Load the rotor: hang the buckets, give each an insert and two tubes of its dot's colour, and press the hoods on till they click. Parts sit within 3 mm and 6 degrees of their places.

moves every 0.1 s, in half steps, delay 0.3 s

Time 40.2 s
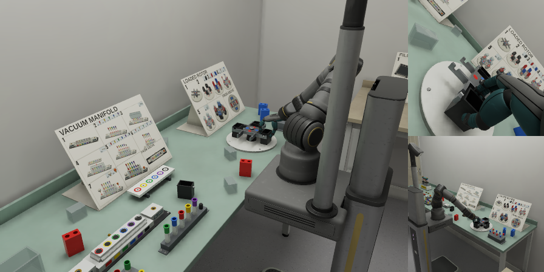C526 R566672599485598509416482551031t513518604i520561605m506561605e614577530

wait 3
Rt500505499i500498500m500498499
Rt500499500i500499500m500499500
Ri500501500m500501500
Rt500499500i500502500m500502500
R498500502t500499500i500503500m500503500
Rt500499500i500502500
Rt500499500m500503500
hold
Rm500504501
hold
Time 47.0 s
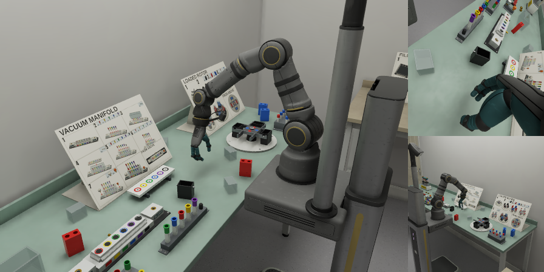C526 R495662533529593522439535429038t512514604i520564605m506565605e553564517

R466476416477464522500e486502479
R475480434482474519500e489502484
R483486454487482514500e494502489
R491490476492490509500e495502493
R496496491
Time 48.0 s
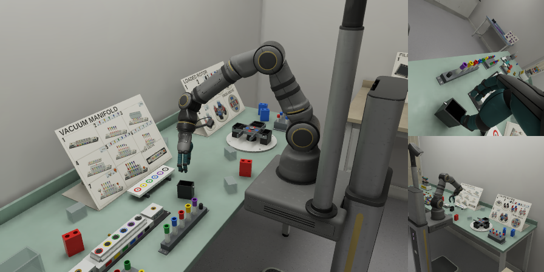C526 R481655502500600501474500403038t512514604i520564605m506565605e547565509

R502500500
hold
hold
R502498502
hold
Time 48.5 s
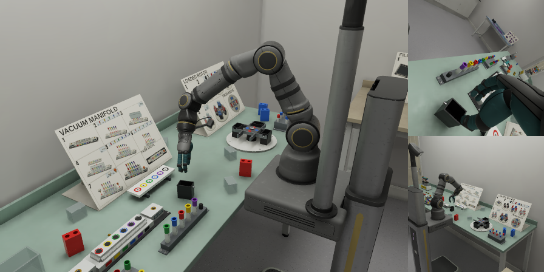C526 R481655502500600501474500403038t512514604i520564605m506565605e547565509

hold
hold
hold
hold
hold
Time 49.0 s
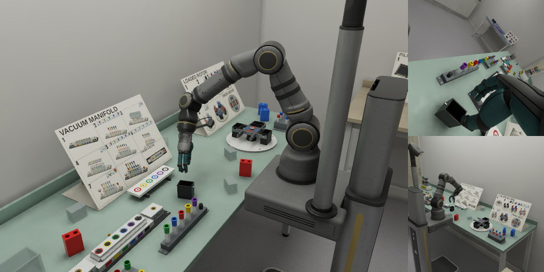C526 R481655502500600501474501403038t512514604i520564605m506565605e547565509

hold
hold
hold
hold
R497504495498498500500t500497500i500504500m500503500
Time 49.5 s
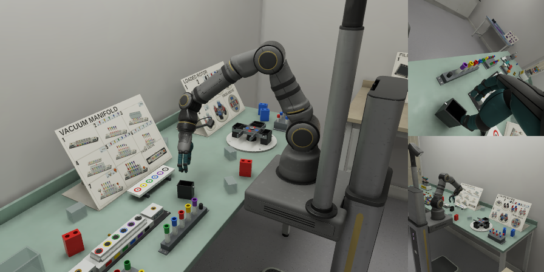C526 R481655502500600501474501403038t512514604i520564605m506565605e547565509

R494512489
R494524489498496502500i500503500
R496534491
R498542498
R498548500
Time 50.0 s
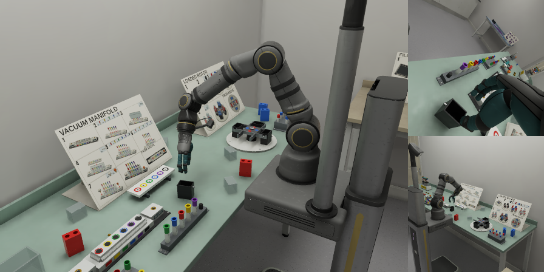C526 R481656501500600500474500403042t512513604i520567605m506567605e547565509

R500550500
R500552500
R500550500
R500546502
R500536502
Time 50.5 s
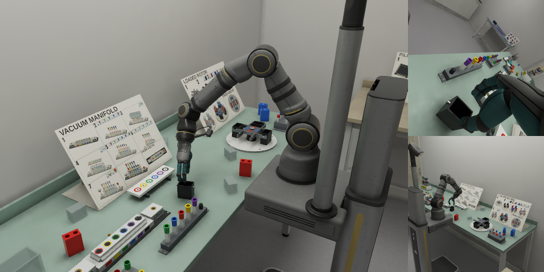C526 R480664500500600499476499403044t512512604i520568605m506568605e542568511

R502526502
hold
hold
hold
hold
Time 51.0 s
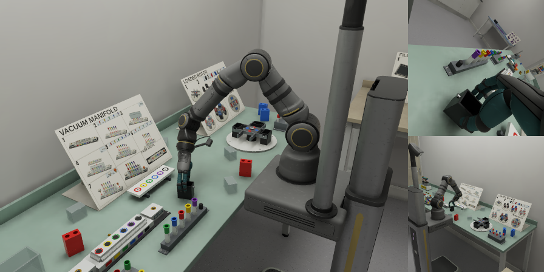C526 R480673499499600499476499403044t512512604i520568605m506568605e538571513

hold
hold
Rt500506500i500494500m500494500
Rt500512500i500489500m500489500
Rt500512500i500488500m500488500
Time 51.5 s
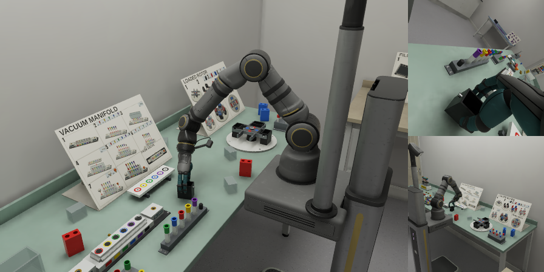C526 R480674499499600499476499403044t512512604i520568605m506568605e537572513

Rt501500500i500501500m499500500
Rt501504499i500501499m499501499
Rt501509498i499499499m499499498
R500494502
R500482502t500509498i499494499m500495499
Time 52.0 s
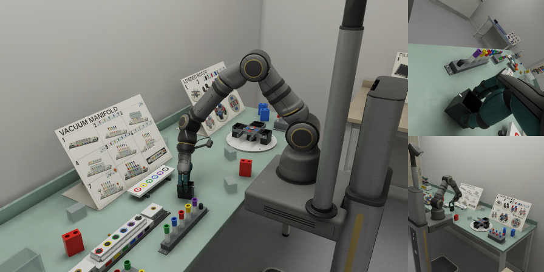C526 R480674499499600499476499403031t512517605i520560606m506560606e537572513

R500458512500502500500
R502430531500506500500
R504404560500514500500m500495499
R506388591500522498500
R506392611500526498500
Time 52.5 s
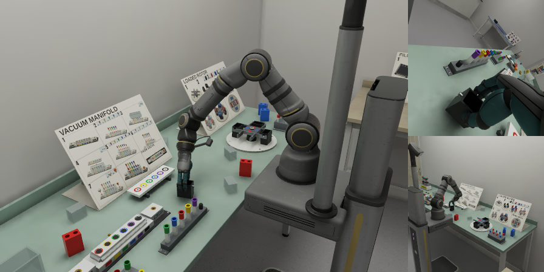C526 R480671500499600499475499403030t512519604i520561605m505561605e539571513

R507410620500528498500
R507438606500524500500
R505466578500518500500
R504486550
R501496525
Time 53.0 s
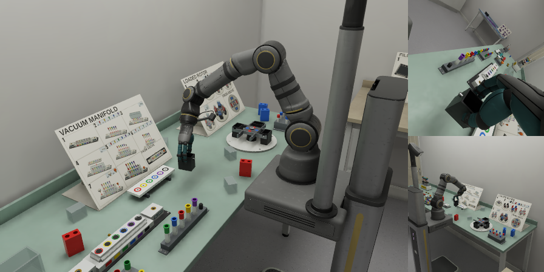C526 R481651517500600500462500407030t512518604i519561605m505561605e548565513

R500500512500502500500
R499500504
hold
hold
hold
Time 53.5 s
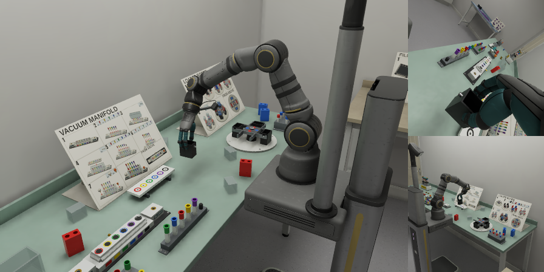C526 R481647527500600500455500411030t512518604i519561605m505561605e549565515

hold
B499494500
B496485500
B492473500
B489462500
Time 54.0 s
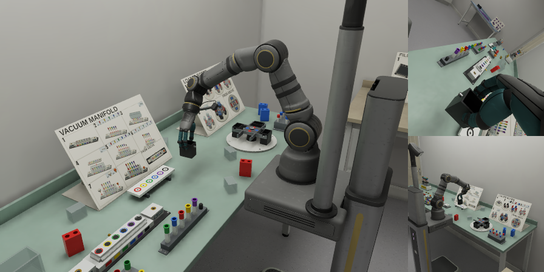C526 R481647528500600500455500411030t512518604i519561605m505561605e549565515

B487453500
B486445500
B484439500
B482434500
Rt499509499 B481432500
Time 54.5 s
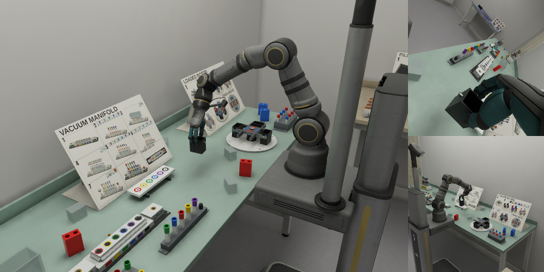C526 R492647538500600500455500411030t512518604i519561605m505561605e560565526

R502498500 B482432500
B483434500
B484438500
B485444500
B487452500
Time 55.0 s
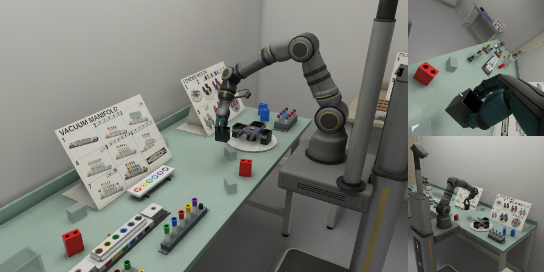C526 R517647562500600500455500411030t511518605i519561605m505561605e585565550

B489461501
B492472501
B495483500
hold
hold
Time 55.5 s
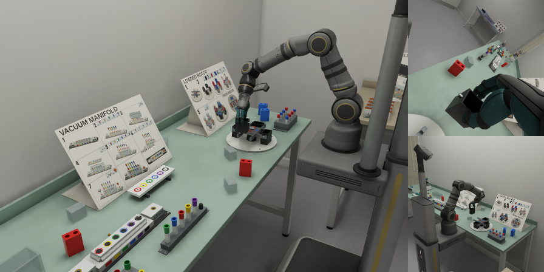C526 R538647581499600500455499411030t511518605i519561605m505561605e606565569

hold
Rt502509498i500496500
hold
hold
hold
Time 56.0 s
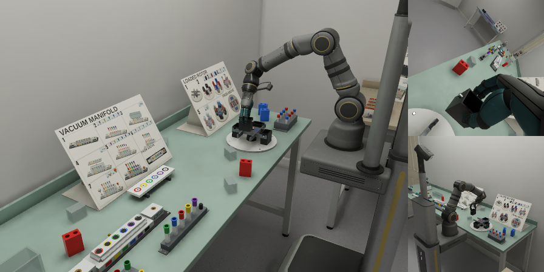C526 R541647584500600500455500411030t511518605i519561605m505561605e609565572

hold
hold
hold
hold
hold
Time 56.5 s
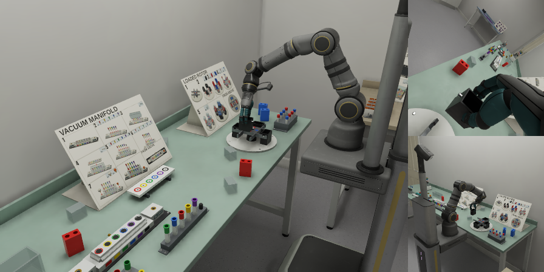C526 R541647584500600500455500411030t512518605i520561606m505561605e609565572

R501500515500504500500
R502504531500508500500
R502516549500512500500
R502530560500514500500
R502536549
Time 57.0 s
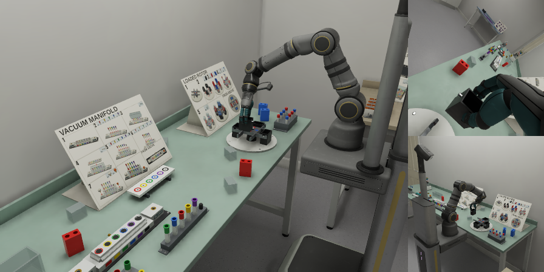C526 R541647584500600500455500411030t512518605i520561606m505561605e609565572

R502534531
R502522513
R501510504500502500500
hold
hold
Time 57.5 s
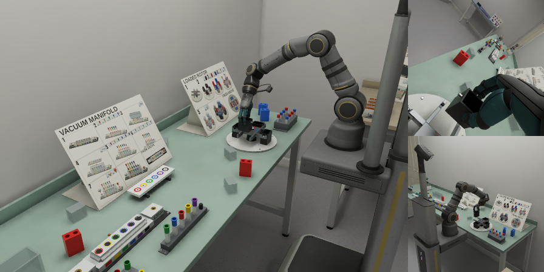C526 R541653593500600500448500415030t512518605i520561606m505561605e606567576

hold
R502504500500498498500
R502510498499498496500
R502520498
R500530500
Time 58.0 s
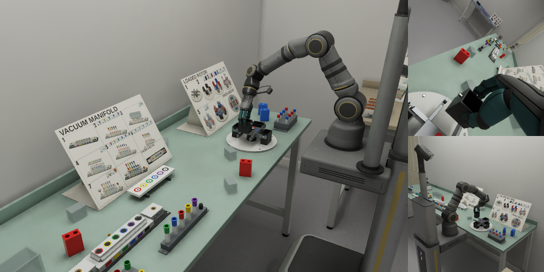C526 R541654594500600500447500415030t512518605i520561606m505561605e606568577

R500538500498500500500
R502544500
R502544500
R500544502
R500542502
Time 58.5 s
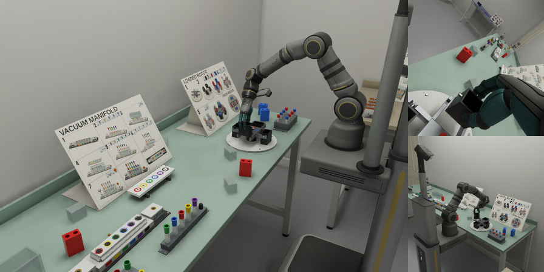C526 R542659594502600499448500415030t512518605i520561606m505561605e604570578

R500540502
R500532500
R502524500
hold
hold
